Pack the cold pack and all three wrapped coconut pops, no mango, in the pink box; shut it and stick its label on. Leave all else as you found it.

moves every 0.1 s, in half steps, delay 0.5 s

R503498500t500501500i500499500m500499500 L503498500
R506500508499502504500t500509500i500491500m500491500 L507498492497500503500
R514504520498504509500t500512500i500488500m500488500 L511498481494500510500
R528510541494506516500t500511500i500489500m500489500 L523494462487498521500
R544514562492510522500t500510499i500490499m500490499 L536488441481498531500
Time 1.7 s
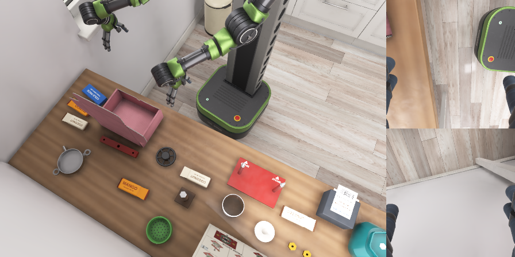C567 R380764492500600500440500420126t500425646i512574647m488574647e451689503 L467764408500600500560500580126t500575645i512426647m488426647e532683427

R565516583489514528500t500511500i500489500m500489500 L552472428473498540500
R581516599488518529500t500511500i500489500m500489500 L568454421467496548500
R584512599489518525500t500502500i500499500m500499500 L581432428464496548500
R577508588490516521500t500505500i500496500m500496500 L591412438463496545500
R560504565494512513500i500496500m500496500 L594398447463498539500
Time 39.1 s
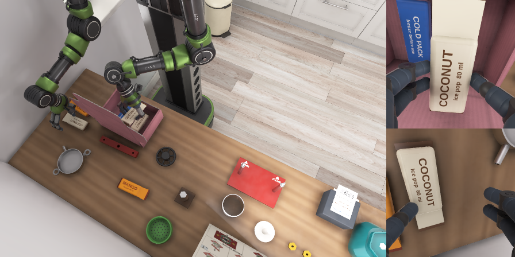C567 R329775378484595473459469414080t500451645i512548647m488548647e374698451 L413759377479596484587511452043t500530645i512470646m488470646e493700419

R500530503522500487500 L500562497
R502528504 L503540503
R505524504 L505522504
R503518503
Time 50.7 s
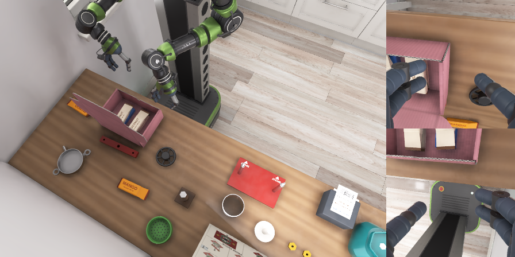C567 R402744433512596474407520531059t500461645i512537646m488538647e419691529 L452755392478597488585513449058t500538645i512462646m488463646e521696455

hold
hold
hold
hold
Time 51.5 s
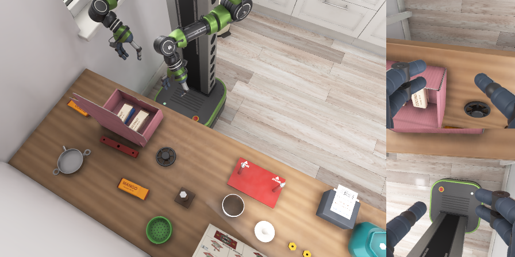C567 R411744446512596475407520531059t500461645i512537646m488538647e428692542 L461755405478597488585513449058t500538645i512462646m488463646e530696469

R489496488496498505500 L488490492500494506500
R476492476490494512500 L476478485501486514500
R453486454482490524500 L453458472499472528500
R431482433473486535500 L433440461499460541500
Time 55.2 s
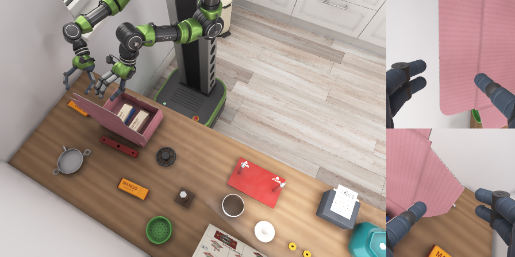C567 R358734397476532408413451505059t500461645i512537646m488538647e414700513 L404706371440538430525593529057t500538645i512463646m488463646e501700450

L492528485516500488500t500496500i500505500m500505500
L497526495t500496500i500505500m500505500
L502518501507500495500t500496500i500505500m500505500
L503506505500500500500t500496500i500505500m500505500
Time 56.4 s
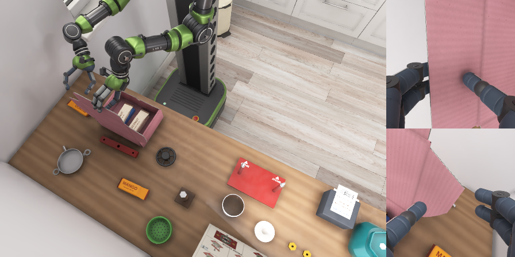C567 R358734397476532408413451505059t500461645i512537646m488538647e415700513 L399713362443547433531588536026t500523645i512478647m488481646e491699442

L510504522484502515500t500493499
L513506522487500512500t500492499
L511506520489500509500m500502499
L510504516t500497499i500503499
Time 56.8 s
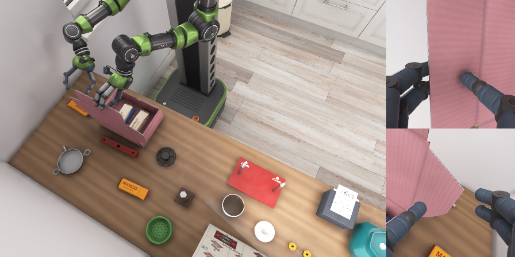C567 R358734397476532408413451505059t500461645i512537646m488538647e415700513 L401713365440538430525592529024t500521646i512476647m488483647e497700447

Lt500488495i500511497m500511497
Lt500478489i500519493m500519493
Lt500472485i500524491m500523490
Lt500477487
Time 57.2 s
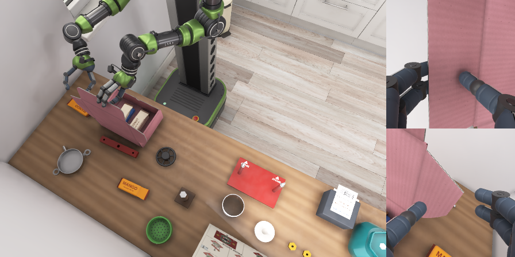C567 R358734397476532408413451505059t500461645i512537646m488538647e414700513 L402714368438528427518596521023t500519647i512475647m488481647e504700452

Lt500482490i500518493m500517492
Lt500484492m500517492
L503500505495500503500t500484493
L505504512492502506500m500517492
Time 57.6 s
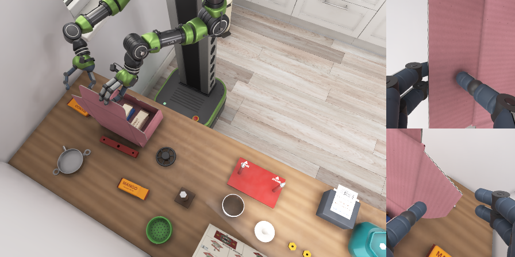C567 R358734397476532408413451505059t500461645i512537646m488538647e414700513 L403714370437525427517597519014t500513644i512478646m488485646e506700454

L509512521489502509500
L510522525485502511500
L512534523483502514500
L510546519483502514500i500518493m500519491
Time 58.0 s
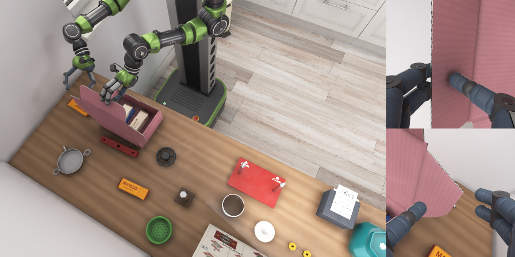C567 R358734397476532408413451505059t500461645i512537646m488538647e414700513 L403714370437526427517597520004t500507641i512483645m488489645e506701454

L507554514483502514500
L503560505485500511500t500488495i500518493m500521490
L498564499489500509500
L494564489
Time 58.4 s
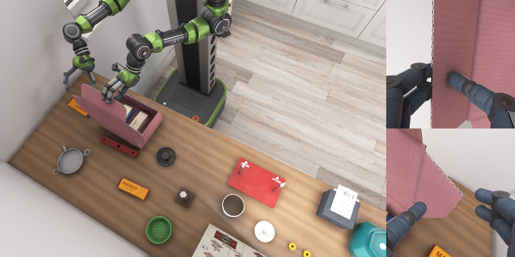C567 R358734397476532408413451505059t500461645i512537646m488538647e414700513 L404715372436521426513598516003t500506641i512484645m488489645e509700456

L490560484
L487552478t500487493i500513494m500522489
L489542480
L493530486t500485491i500511495
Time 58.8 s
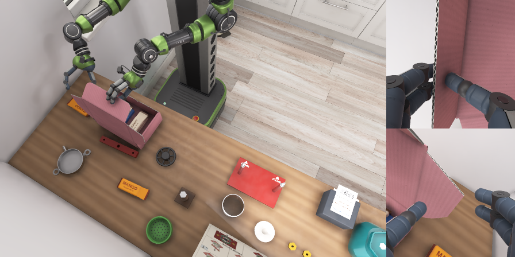C567 R359734397476532408413451505059t500461645i512537646m488538647e414700513 L405721374435509425506600507000t500502640i512487644m488489645e515700459

hold
hold
hold
R500500500500502500500 L502506501507502495500t500487493i500508497m500519492
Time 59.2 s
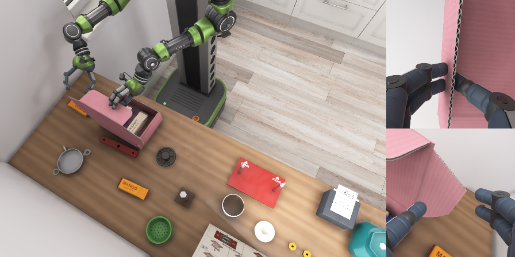C567 R359734397476532408413451505059t500461645i512537646m488538647e414700513 L404730372434504425503600503000t500505643i512490644m488489645e513700458

R500500500500506500500 L500496503508504494500t500495498i500503499m500508498
R502500501500508500500 L502480501512504489500t500501500i500499500m500499500
R502498501500508500500 L500464503517506486500t500502500i500498500m500498500
R503498503 L503446505520504483500t500503500i500497500m500496500
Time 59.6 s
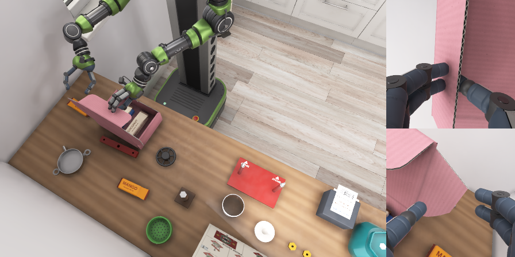C567 R358734397476532408413451505059t500461645i512537646m488538647e414700513 L403732370434503425502600502000t500506643i512490644m488488645e511700457

L509436511523504483500t500504500i500497500m500496500
L526432522522502487500t500516501i500487501m500487501
L546434529524502494500t500524501i500475501m500480501
L573440529531498511500t500526501i500473501m500479501
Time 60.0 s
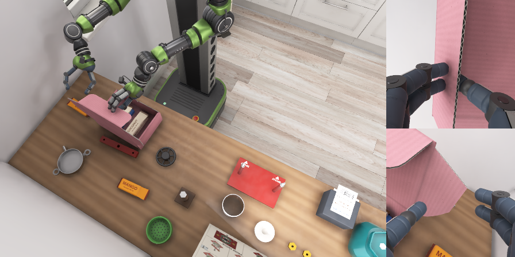C567 R358734397474532409413451507059t500461645i512537646m488538647e415700513 L403731370434506425505600504001t500507644i512489644m488488645e511700457

L596448520542496528500i500484501m500487500
L613464500560492550500i500496501m500494500
L622482481574488567500
L619512463582484579500
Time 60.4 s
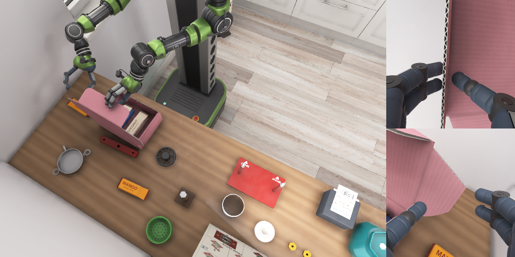C567 R358734397472532409413451509059t500461645i512537646m488538647e415700514 L404723371433520428513598515013t500513644i512483645m488482646e510700456

L608540448583482585500
L589572431583482588500i500501500
L568590416580480588500
L546598405576482587500
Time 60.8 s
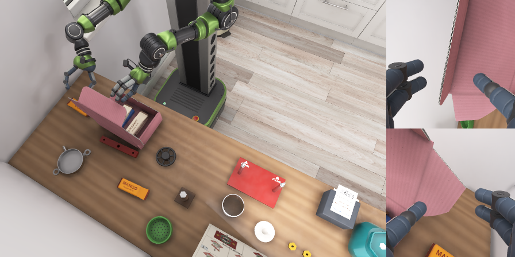C567 R358734398473532409413451509059t500461645i512537646m488538647e416700514 L417715374432528432503593536059t500538645i512460646m488463646e516699463

L530594404567482579500
L518576418553486564500
L511558438539490547500
L506534466523494528500
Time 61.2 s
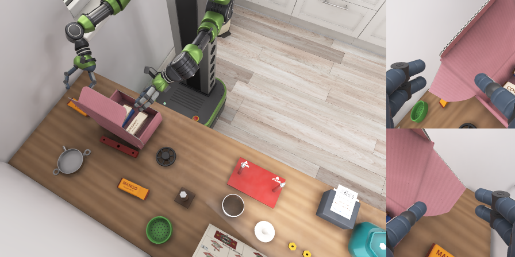C567 R359734398472532409413451509059t500461645i512537646m488538647e415700514 L434720368425528439465561571059t500538645i512461647m488462646e512699469

hold
hold
hold
hold
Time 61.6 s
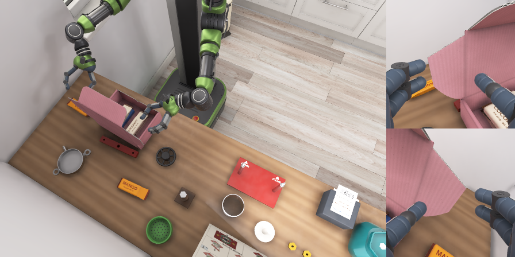C567 R358734397472532409413451509059t500461645i512537646m488538647e415700514 L439735353421517441442510581059t500538645i512462647m488462646e506701454

hold
hold
hold
R499500502 L500500503
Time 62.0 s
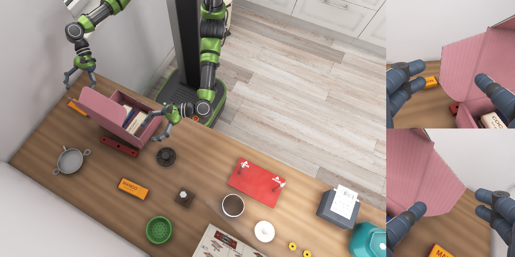C567 R359734397472532409413451509059t500461645i512537646m488538647e416700514 L440739348421513441440495580059t500538645i512462647m488462646e505700447

L499500504
hold
hold
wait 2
R493500486t500505500i500495501m500495500 L491498486t500495500i500505500m500505500
